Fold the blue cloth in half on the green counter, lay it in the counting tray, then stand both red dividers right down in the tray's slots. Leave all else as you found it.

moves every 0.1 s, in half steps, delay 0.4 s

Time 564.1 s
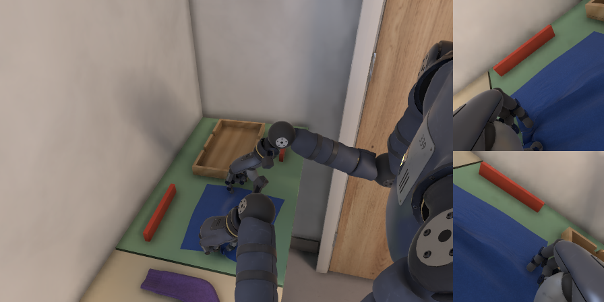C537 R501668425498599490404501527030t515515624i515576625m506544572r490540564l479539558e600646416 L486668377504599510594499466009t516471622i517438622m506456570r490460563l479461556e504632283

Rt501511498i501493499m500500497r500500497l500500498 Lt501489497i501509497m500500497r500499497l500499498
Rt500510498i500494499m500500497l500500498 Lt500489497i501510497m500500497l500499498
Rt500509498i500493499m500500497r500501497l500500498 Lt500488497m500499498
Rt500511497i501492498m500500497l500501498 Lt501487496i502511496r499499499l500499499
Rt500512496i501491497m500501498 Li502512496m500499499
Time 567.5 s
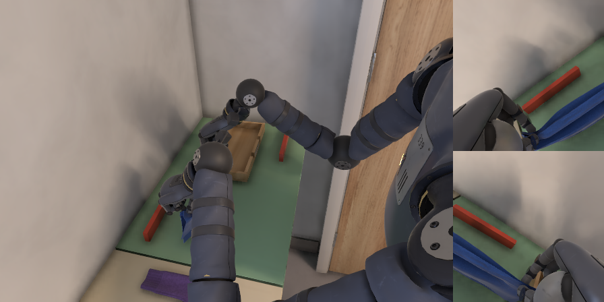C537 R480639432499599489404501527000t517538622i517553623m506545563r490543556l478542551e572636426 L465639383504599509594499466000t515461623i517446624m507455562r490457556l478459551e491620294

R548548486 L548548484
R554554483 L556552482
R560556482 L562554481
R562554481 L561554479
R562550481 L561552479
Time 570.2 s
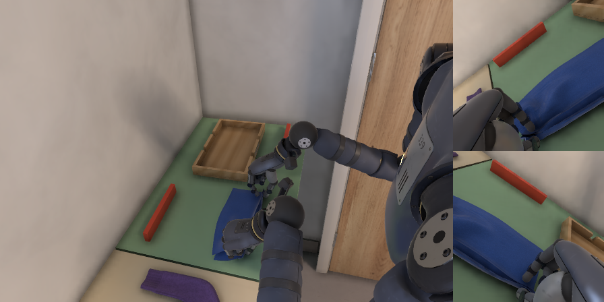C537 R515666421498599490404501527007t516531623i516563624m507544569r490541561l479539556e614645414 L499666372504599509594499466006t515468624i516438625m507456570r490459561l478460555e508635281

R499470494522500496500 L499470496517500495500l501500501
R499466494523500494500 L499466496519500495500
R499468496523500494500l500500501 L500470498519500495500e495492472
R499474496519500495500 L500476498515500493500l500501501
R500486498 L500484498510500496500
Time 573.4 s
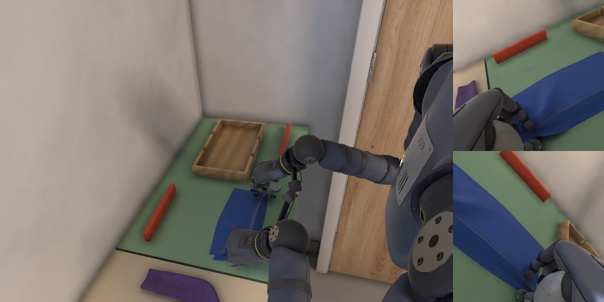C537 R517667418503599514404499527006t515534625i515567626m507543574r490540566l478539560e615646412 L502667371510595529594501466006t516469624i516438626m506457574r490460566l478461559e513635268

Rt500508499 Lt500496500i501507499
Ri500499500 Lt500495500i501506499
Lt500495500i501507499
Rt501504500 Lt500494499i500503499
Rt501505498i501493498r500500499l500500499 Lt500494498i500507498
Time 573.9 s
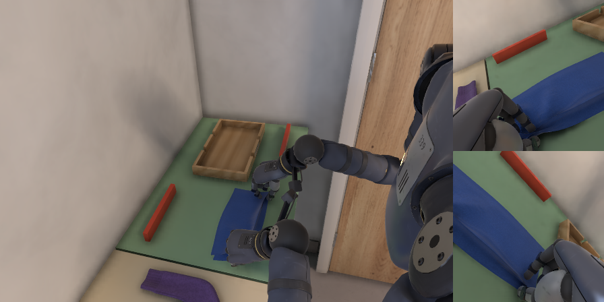C537 R518667418503599514404500527000t515539625i515564626m507543574r490540566l478539560e615646412 L502667371510595529594501466000t515463624i516444626m506457574r490460566l478461559e513635268

Rt502512494i502485495m500500497r500500497l500500497 L500506500t501486495i502515495m501500498r500499498l501500498
Rt503521491i504477492l501500497 Lt502479492i504522491m501500497r500500497
Rt502520492i503480493m500500497r500500497 Lt503476491i505523490l501500497
Rm500500497r500500497l501501498 Lm500500497r500500497
Rm500500497l501501498 Li504522490m500500497r500500497l501500498
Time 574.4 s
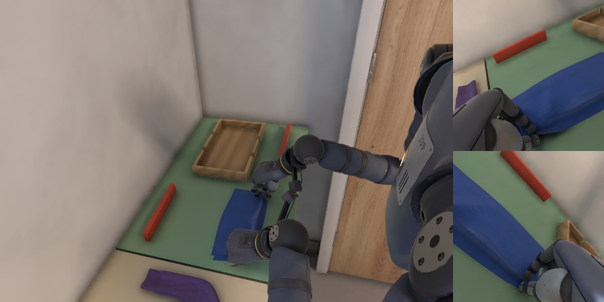C537 R518667418503599514404499527000t515545625i515564625m507543574r490540566l478539560e615646412 L503667371510595529594500466000t515462625i516445626m506457574r490460566l478461559e513635268

Rm500500497r500500497l500500498 Lm500500497r500500497l500500498
Rm500500497r500500497l500500498 Lm500500497r500500497l500500498
R498496502m500500497l500500498 L496498501i504523490m500500497l500500498
R494486503m500500497r500501497l500501498 L490488504m500500497r500499497l500499498
R490472504m500500497l500501498 L485474507t502481493i503520492m500500497l500499498
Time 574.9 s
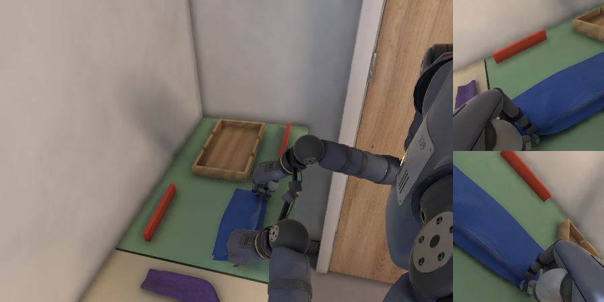C537 R518667418503599514404499527000t515547624i515561625m507544569r490540561l479540555e615646412 L503667371510595529594500466000t515461625i516446626m507456570r490460562l479461556e513635268

R489462504 L483462505t501487495i502514495m500500497l500499498e475486510
R489460504m500501498r499501499l500501499 L482460503t501489496i502513496r500499498
R490468502l500501499 L485468505m500499498l500499499
R494478501r500501499 L490478504r499499499l500499499
Rr500502499 Lt501487496r499498499
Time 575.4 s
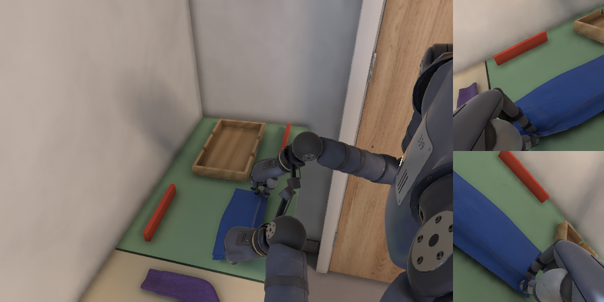C537 R517664419504599514404500527000t515547624i515561625m507544565r490541558l479541552e612646413 L501665371510595529594500466000t515460625i516446626m507456566r490459558l479460553e512635269

Rm500500499 Lm500499500
hold
hold
R485482507500500502500 L485482505500500502500
R469462511501500506500 L469460509503500506500
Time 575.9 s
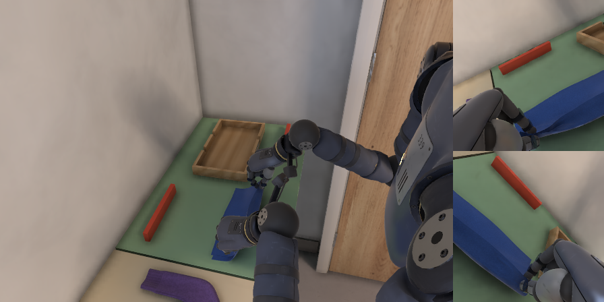C537 R515657419504599514404500527000t515547624i515561625m507545563r490542556l478542551e607646414 L498657372510595529594500466000t515462625i516447626m507455563r490458556l478458551e508633271

R454442514502500510500 L454440516504500510500
R446428517502500512500 L444428518504500511500
R445420522504500511500 L443420522504500511500e456470530
R448418527504500511500 L446418528504500511500e456468536
R454420538504500513500 L454418538504500513500e460470550
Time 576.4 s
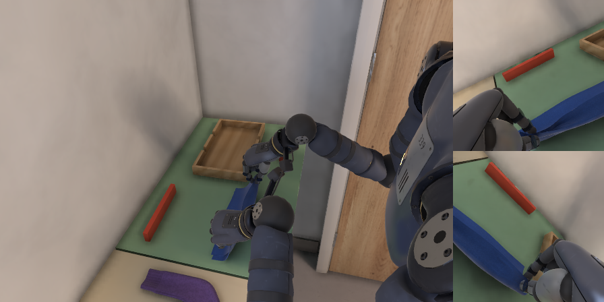C537 R510652421501599514404497527000t515547624i515561625m507545563r490543556l478542551e603646415 L493652374508595530594503466000t515462625i516447626m507455563r490457556l478458551e506631273

R461426556504500513500 L463426555506500513500e466474563
R473452580508500511500 L475452577508502509500
R485478598509502507500 L485478598509502505500
R492496607509502505500 L492494607511502504500t501486495i502513495
R493500609509502505500 L496500608511502504500t502483495i503515495
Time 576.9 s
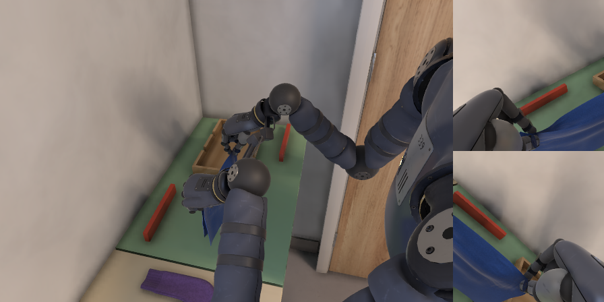C537 R496630429489598518405485527000t515547624i515561625m507545563r490543556l478542551e583642421 L479630382497594534593515466000t515462625i516447626m507455563r490457556l478458551e495624283

R494500607511502504500 L496500606511502502500t502482494i503517494e509490578
R494500607511502504500 L496500606511504502500t502480493i503519492e509484578
R492500607509502505500 L496502606511504504500t502478492i503522491e515484577
R492500607509502505500 L496502606511502504500t502475490i503523490e517478576
R494500607511500504500 L496502606511502502500e504458572
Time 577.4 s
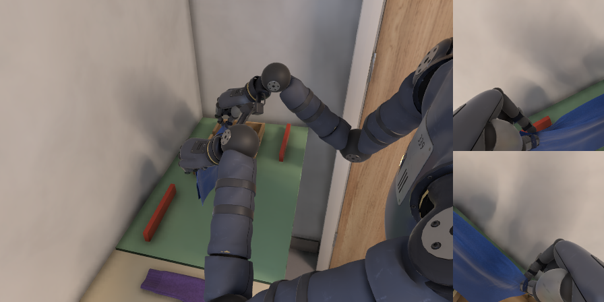C537 R492626456485595526406478527000t515547624i515561625m507545563r490543556l478542551e582636433 L475625409494591542592522466000t515461625i517446626m507455563r490457556l478458551e494622305

R494502607511500502500 L494502607511502502500e492436570
R494500605511502502500 L494502607511502502500e494426572
R493500601509502505500 L495502600511502502500e504424572
R494500582507502505500 L496502580511502502500e513440561
R498500557507502503500 L496500558e516456546
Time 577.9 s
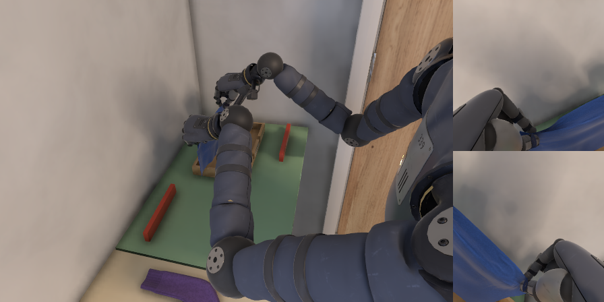C537 R490626486482592534407473525000t515547624i515561625m507545563r490543556l478542551e585630443 L474625439493587550590527465000t515461625i516447626m507455563r490457556l478458551e496614326

R499498527504500501500 L499500529504500501500e510476525
R499498506 Le503492508
Lt502478492i504521492
Lt502485495i503515495
Lt501487496i502513496
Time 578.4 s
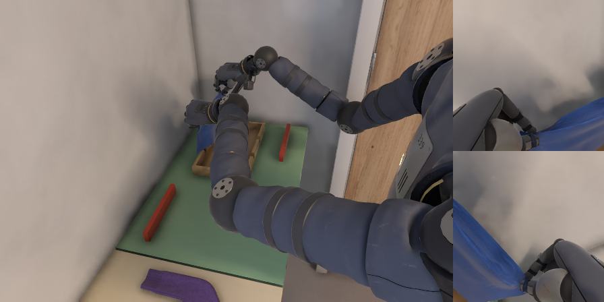C537 R489626508481590540408469525000t515547624i515561625m507545563r490543556l478542551e583624450 L473625461493583556589531466000t515461625i516447626m507455563r490457556l478458551e498597343

hold
hold
hold
hold
hold
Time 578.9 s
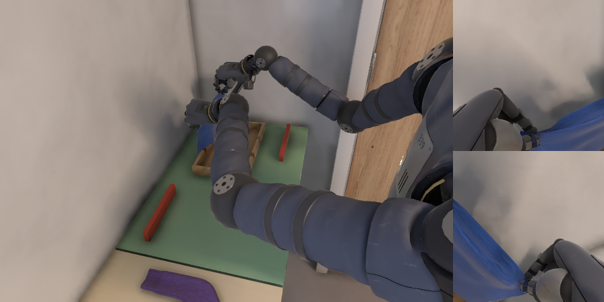C537 R489626508481589540408469524000t515547624i515561625m507545563r490543556l478542551e584623450 L473626461492582556589531466000t515462625i517447626m507455563r490457556l478458551e498596344

hold
hold
hold
hold
hold
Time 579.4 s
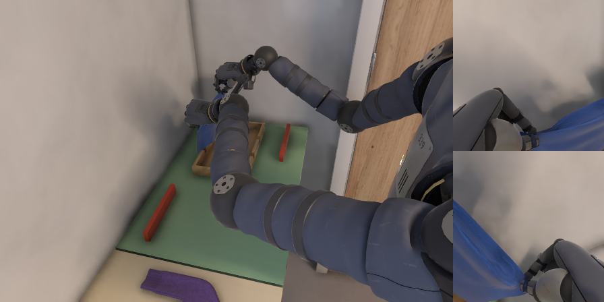C537 R489626508481589540408469524000t515547624i515561625m507545563r490543556l478542551e584623450 L473626461492582556589531466000t515462625i516447626m507455563r490457556l478458551e498596344

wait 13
R498502500 L498502500
R494520501 L494520501e500498502
R492542501 L492542501e501496504
R494558501 L492556501500500498500e503496506
R500564500500500498500 L500562500499500496500e509506507
R521564494499500494500 L519564495497500494500e513520502
R541562489498500490500 L541562489496500490500e513530496
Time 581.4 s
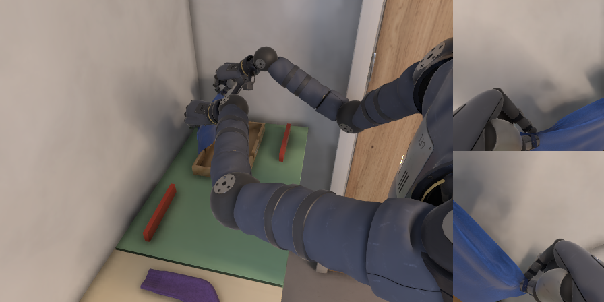C537 R488627508481589541408469524000t515547624i515561625m507545563r490543556l478542551e583623450 L473627461492582556589531466000t515462625i516447626m507455563r490457556l478458551e499596344

R550560485498500488500 L550560485496500489500e513534492
R550558485496500489500 L550560485496500489500e515532491
R546556486496500487500 L548558486496500487500e513528494
R543550489495500485500 L544554486493500485500
R541546489495500483500 L541548489493500485500
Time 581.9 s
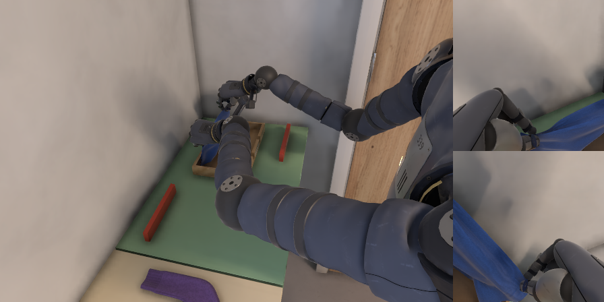C537 R492644508484590540407473525000t515547624i515561625m507545563r490543556l478542551e588628446 L476644460496584555590526466000t515462625i516447626m507455563r490457556l478458551e501599345

R538542487495500483500 L539542489493500485500
R534534488498500488500 L535532490496502489500
R527522491499500494500 L527522493499502492500
R515510495 L515512495
R504502499500500498500
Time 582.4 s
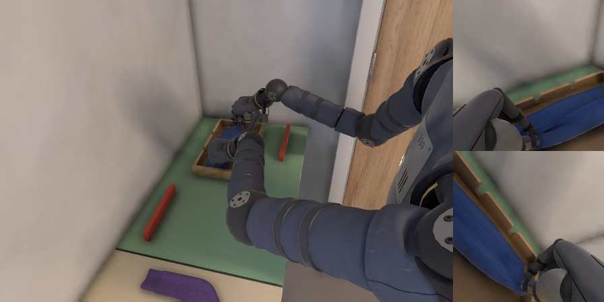C537 R505659504497593536404487525000t515547624i515561625m507545563r490543556l478542551e598631444 L489659456507586551593513465000t515462626i516447626m507455563r490457556l478458551e505607344

hold
hold
R500500500
hold
Rt502516494i503483494m500500501r500500501l500500501 Lt501488496i502510497m500500501r500500501l500500501
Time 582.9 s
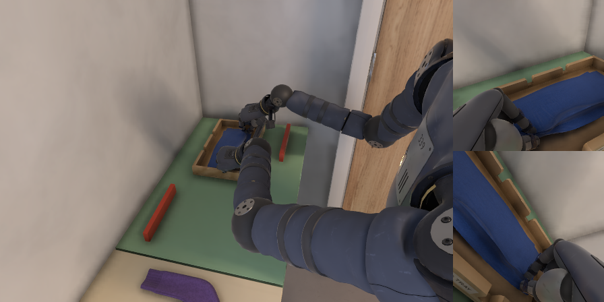C537 R511664502502594535404493525000t515547624i515561625m507545563r490543556l478542551e602632443 L495664455513586549593507464000t515462626i516447626m507455563r490457556l478458551e507610343

R498500500t501502498i501491497m500500502r500499502 L496500501t501497498i500501499m500501505r500500503
R496498501t500486500i500502500m499500506r500499505l501499504 L494500501t501507499i499490500m500501506r500502508l501502504
R494498501t500482500i499505500m499499506r500498505l501498505 L494498501t500510499i498486500m500502508r500502505l501503507
R494490501t500480500i499507501r500499504 L494490501t500510499i498485498m500501507r500501504l501502506
R494476501t500489500m500500503 L494476501t500506500i499488498m500500502r500500504
R492460501t500496500i500502500m500500502r500500502l500500502 L494460501m500500502r500500503l500500502e482480499
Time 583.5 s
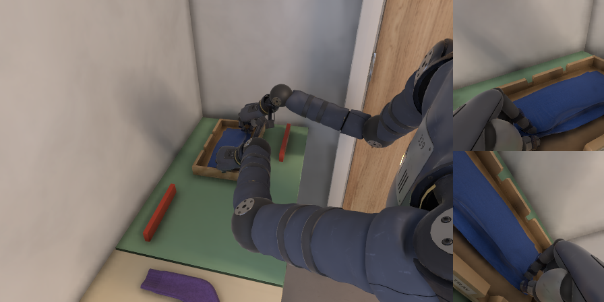C537 R510664502502594535404493525000t515546624i516561625m507545564r490542557l478542552e601632443 L495664455513586549593507464000t515464625i517447626m507455566r490457557l478458552e507610343

R490446502m500500502r500500502 L492448501i500500501m499500502
R492446501m500500502r500500502l500500502 L490448502i500503501r500501501
R494456501m500500502r500500502 L492456501r500501501
R496474501m500500502 L496470501
R498488500m500500502l500499501
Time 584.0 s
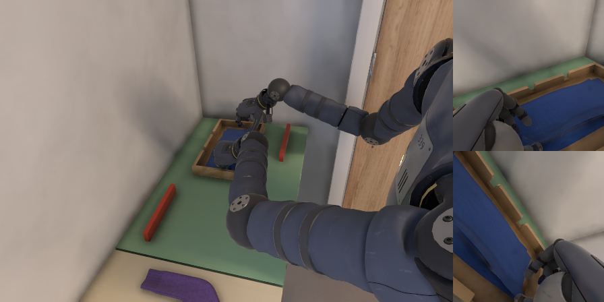C537 R509659503502594535404493525014t515527624i515566626m506544570r490541562l478540557e600631445 L493660455513586549593507464014t515473624i515431624m507456572r490459565l479461558e504607343

Rr500499501 L500498500
hold
Rl501500500
Rt500499500i500502500m500500501l501500500
Rt500491502i500511502m499501511
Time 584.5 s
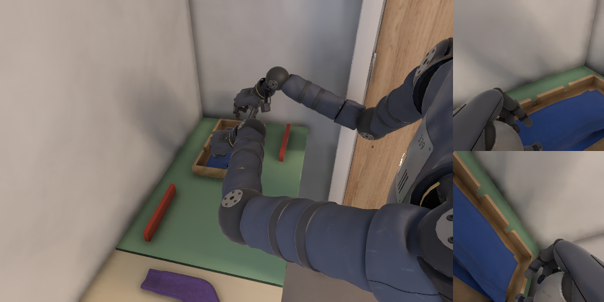C537 R507650503503594535404493525014t515527624i515567625m506544573r490541565l478540559e597628448 L492650455513586549593507464013t515473625i515433625m506457574r490460566l478461559e501603342

Rt500477502i502524502m498513534
Rt500467500i506532500m499542548
Rt500470497i506526498m499557539
Ri507516496m501545517
Rt500491498i504507498m502526502
Rm502511499
hold
Rm500503500
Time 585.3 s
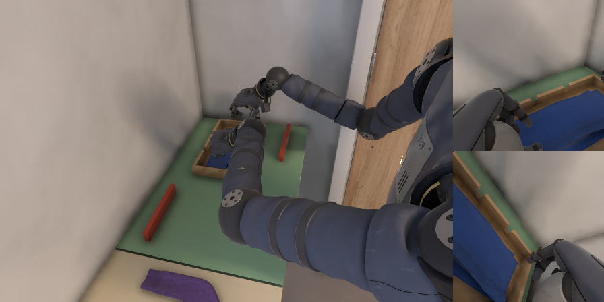C537 R507650503502594535404493525077t515497625i520599626m504578623r490540566l479539559e597628448 L492650456513586549593507464013t515473625i515433625m506457574r490460566l478461559e501604342

hold
Re490510488
R500498500e472524468
Re460530458
Re456528455
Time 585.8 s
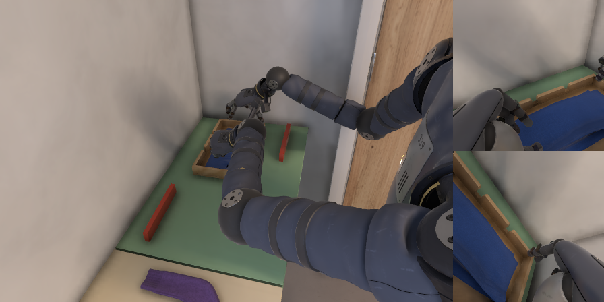C537 R507650503502594535404493525096t515488623i524606624m506606625r490540566l479539559e597628448 L492650456513586549593507464013t515473625i515433625m506457574r490460566l478461559e501604342

Re453524453
Re451518454
Re464510468
L500500500
R500500500
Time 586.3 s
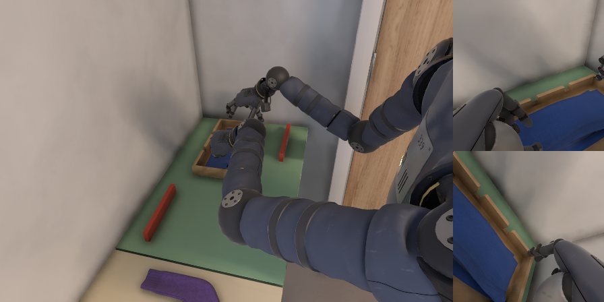C537 R507650503502594535404493525096t515488623i524606624m506606625r490540566l479539559e590634440 L492650456513586549593507464013t515473625i515433625m506457574r490460566l478461559e501604342

hold
hold
R507500495498502500500t500506501i500498501m500497500 L500496476496500501500
R517500491494502501500t500515501i500489501m500489500 L499494449492500503500
R530500485490500502500t500516501i500489501m500488500 L498490417489502504500e449500440
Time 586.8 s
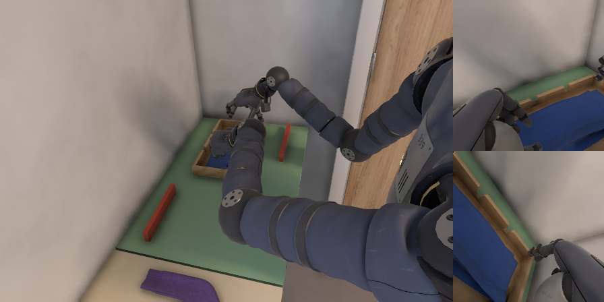C537 R507650503502594535404493525096t515488623i524606624m506606625r490540566l479539559e583636433 L492650456513586549593507464013t515473625i515433625m506457574r490460566l478461559e501603342

R541500479488500500500t500513500i500488500m500488500 L500488394486502502500e440494423
R545500478486500500500t500513500i500489500m500488500 L500486380484502503500e442492413
R545500478486500500500t500515500i500488500m500488500 L501486376482504503500e450492411
R547500478486500500500t500516500i500488500m500488500 L498486374480504503500e454486411
R547502478486500500500t500512500i500489500m500488500 L498488374480504503500e460482411
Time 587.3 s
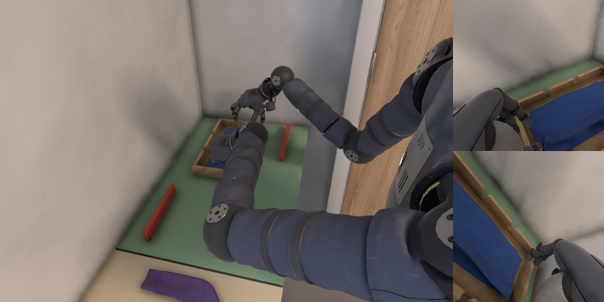C537 R512650501502595530404494526078t515502624i524595626m506596625r490540566l479539559e585637432 L491649442511589543593507463013t515473625i515433625m506457574r490460566l478461559e495604335

R547502480486500500500t500504500i500488500m500488500 L498486374483504505500e466480410
R545500478486500500500t500501500i500493500m500490500 L500486374482504503500e472478411
R545500478486500500500t500502500i500494500m500495500 L500488374480504503500e478476410
R545502478486500500500t500503499 L499488376480504503500e484474409
R545502480486502500500t501515497i499492498m500494498r500500498l500500498 L499486378482502503500e491472410
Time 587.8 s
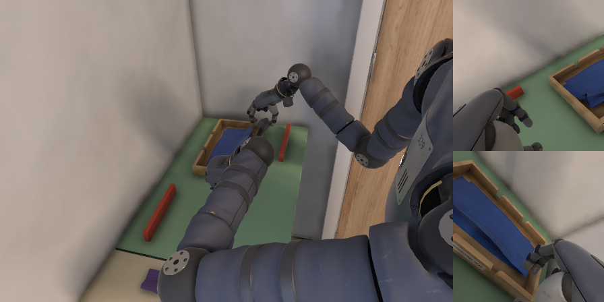C537 R524651494501598517404496527041t515522624i524578626m506577625r490540566l479539559e593640430 L491645409508595529592504460013t515473625i515433625m506457574r490460566l478461559e482601311

R543502480486502500500t500503499i500497499m500498499r499500500l500500501 L501488386482502503500e495472414
R534500484490500500500t501510498i499494499m500494498r500500498l500500499 L501492411486502502500e501478433
R521500490494500501500t500493502i501503501m500503501r500500501l500500501 L500494441490502502500
R510502496496500501500 L499496472
L499500492
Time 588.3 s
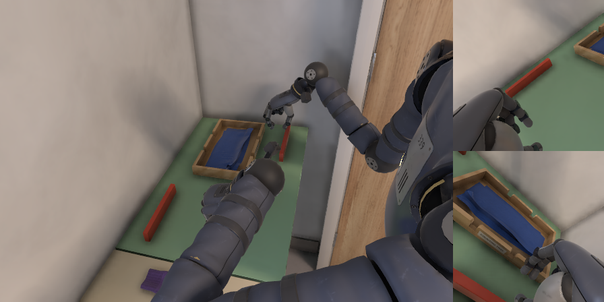C537 R537651488500600505404499528023t515530623i523567625m506568624r490540565l479539559e600642427 L491641375505599514590502457013t515473625i515433625m506457574r490460566l478461559e476595286

Rm500501501
hold
R502502500
R504518499500500498500
R504536497500498498500
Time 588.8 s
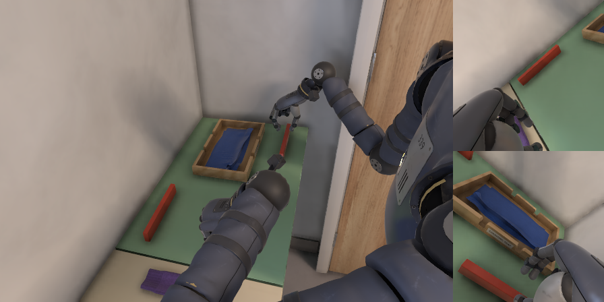C537 R541651485499600500404499528029t515525624i524569625m506570625r490540566l479539559e602643425 L491640364504600508590500456013t515473625i515433625m506457574r490460566l478461559e477592275

R502542498
R502538500
R502534500
R500530500
R500518500
hold
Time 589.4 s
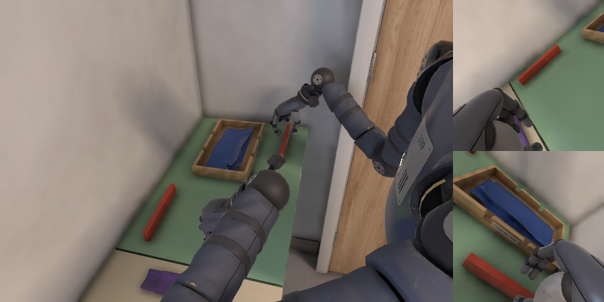C537 R541657485500600500404500527030t515524625i524569625m506569626r490540566l479539559e604643423 L491641364504600508590500456013t515473625i515433625m506457574r490460566l478461559e477592275

hold
hold
Rt500506500i500495500m500495500
hold
Rt500506500m500494500
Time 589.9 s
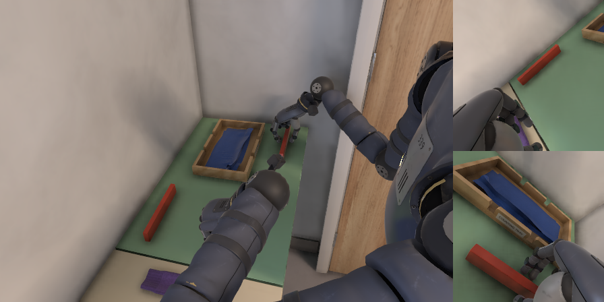C537 R541663485500600500404500527030t515524625i524569625m506569626r490540566l479539559e605644421 L491641364504600508590500456013t515473625i515433625m506457574r490460566l478461559e477592275

Rt500505500i500495500m500494500
Rt500505500i500495500m500494500
Rt500505500i500495500m500494500
Rt499505500i499495500m500494500
Rt500502499i499498500m500498499
Rt501518493i498492497m500492495r500500499l500500499
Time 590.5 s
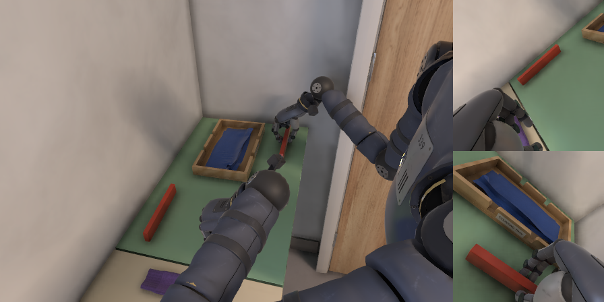C537 R541663485500600500404500527016t516532625i524562625m506562626r490540566l479539559e605644421 L491641364504600508590500456013t515473625i515433625m506457574r490460566l478461559e477592275

Rt504534483i497485493m499485491r500500497l501500497
Rt506544475i496479490m498479488
Rm498479488r500500497
Ri498478490r500500497l501501498
Rt504541476i502477489l501500498
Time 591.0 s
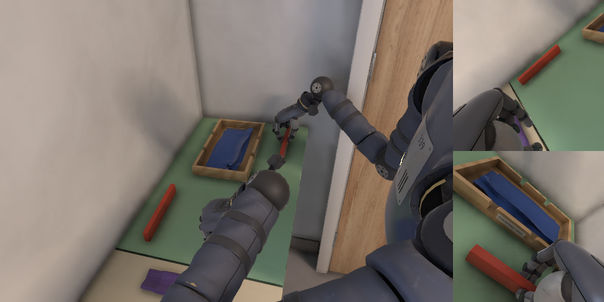C537 R541663485500600500404500527009t515534624i523559625m506558625r490540565l478539559e605644421 L491641364504600508590500456013t515473625i515433625m506457574r490460566l478461559e477592275

Ri500477489r500500497l500500498
Ri495479490r500500497l500500498
hold
R500486498i495480491r500501498l500501498
R500466498i491484493r500501498l500501498
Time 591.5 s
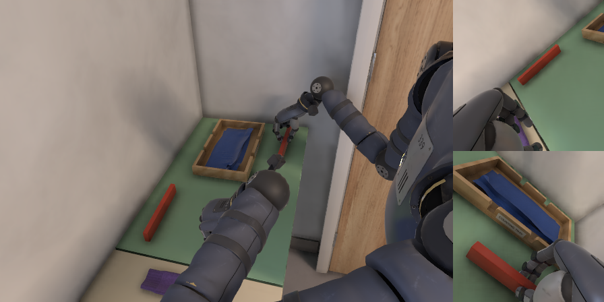C537 R541663485500600500404500527007t517536624i523559625m507558625r490540561l479540555e605644421 L491641364504600508590500456013t515473625i515433625m506457574r490460566l478461559e477592275

R494444501500504500500t509542476i491486494m497476487e483494519
R484430503500508500500e470490526
R472438505500522500500t512541476i493483492m497475486r499501499l500501499e460492517
R461464507500542500500
R450486507500556500500i494481490r500502499
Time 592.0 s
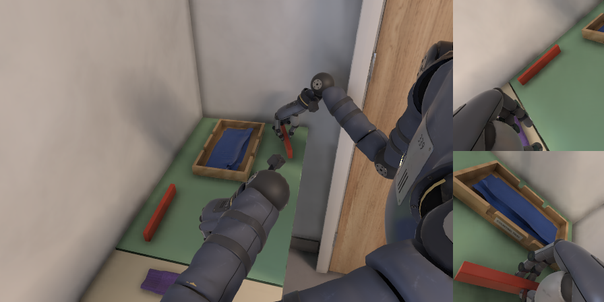C537 R541659485500600500404500527007t511536624i528555624m508560626r490541557l479541552e605644422 L491641364504600508590500456013t515473625i515433625m506457574r490460566l478461559e477592275

R443496508500560500500i498478490m498478487
R441498508500560500500t504541476i501477489m498481489e445498485
R439500509500560500500t500540477i502476489m499484491e455492498
R441500508502562500500t497541476i497477489m499485491e459486511
R441500508502562500500e458482517
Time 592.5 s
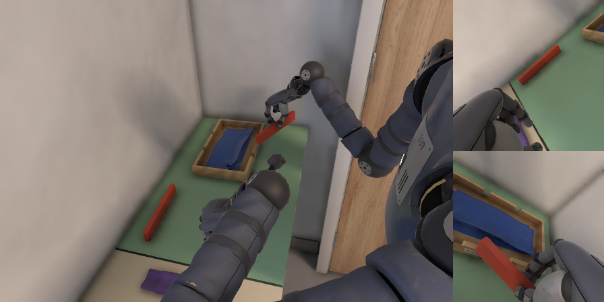C537 R531648487500600500419501558006t520536624i517559625m506555624r490542556l478542551e594643423 L491641364504600508590500456013t515473625i515433625m506457574r490460566l478461559e477592275

R441500510500560500500e446476517
R441498510500560502500t496540477m501486492e438470517
R439498509500560502500e434464520
R441500508500562500500e433456526
R447502509500558500500t495541476e430454516
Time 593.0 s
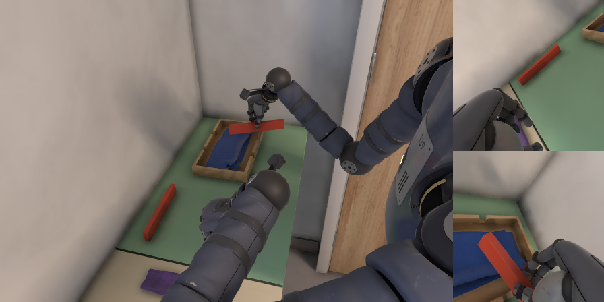C537 R515648489501600500463501593006t522536624i522560626m503554624r490543556l478542551e581640424 L491641364504600508590500456013t515473625i515433625m506457574r490460566l478461559e477592275

R457504508502548500500e434456503
R468514504500534500500
R484524501t494541476i496478489m496483490
R496524501
R500512502500500502500i495480491
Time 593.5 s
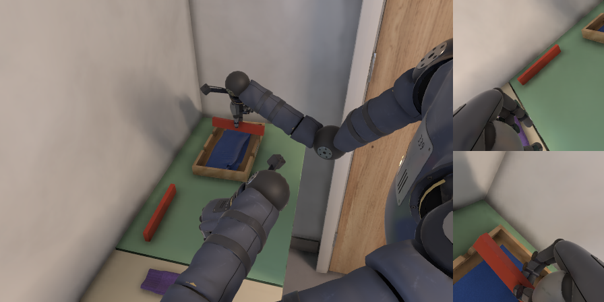C537 R500649492500600500517500598007t522536624i523559625m509556624r490543556l478542551e563630429 L491641364504600508590500456013t515473625i515433625m506457574r490460566l478461559e477592275

Rt502541477i492486494m499477488
Rt508539478m500474486
Rt513537480i498483492m500473485
R500494498502502500500t516536480m498472483
R498484498504508497500t517536480i497486493
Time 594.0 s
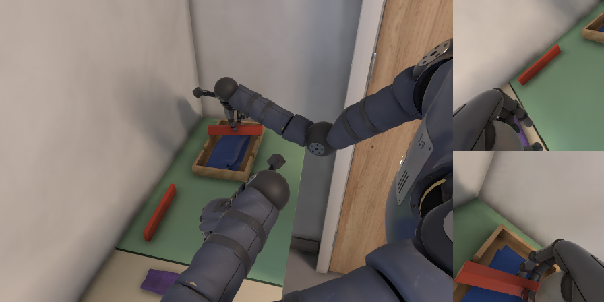C537 R496653493500600500528500596006t507538623i524556624m504562626r490543556l478542551e556626428 L491641364504600508590500456013t515473625i515433625m506457574r490460566l478461559e477592275

R496480499505516495500t517537480i495488494
R496488499509526494500t518537479m498472483
R496498499513532492500
R496500501513534492500t519537479i497485493
R496504501511530494500
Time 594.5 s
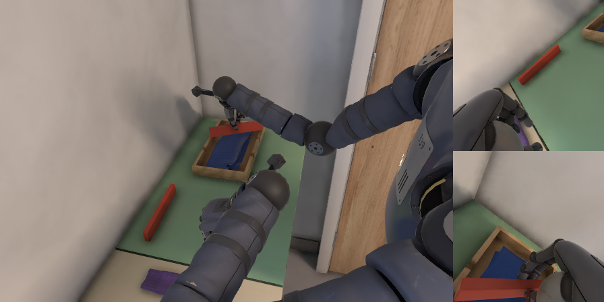C537 R496651493501600501532498595004t504539622i525554624m507562627r490543556l478542551e556625428 L491641364504600508590500456013t515473625i515433625m506457574r490460566l478461559e477592275

R496510499509522494500t519538478i498482491
R498512498505512495500
hold
R500500500500502500500i491484492m498475485
hold
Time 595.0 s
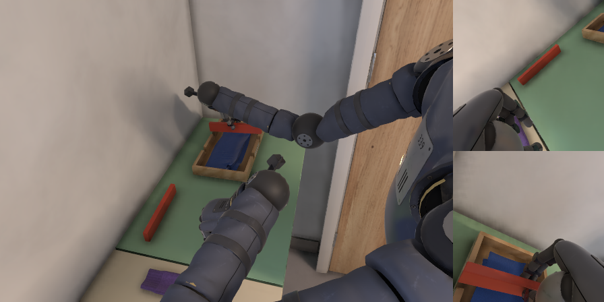C537 R495651493509599510556486582007t509537623i521558625m506560626r490543556l478542551e547618427 L491641364504600508590500456013t515473625i515433625m506457574r490460566l478461559e477592275

hold
R502494500498492502500t509540478i493481491m498479487
R506488499495482507500t507538480m499482489
R508492501493474509500t506537481i493481492
R511498502492472510500t505537481i491483492m499483490
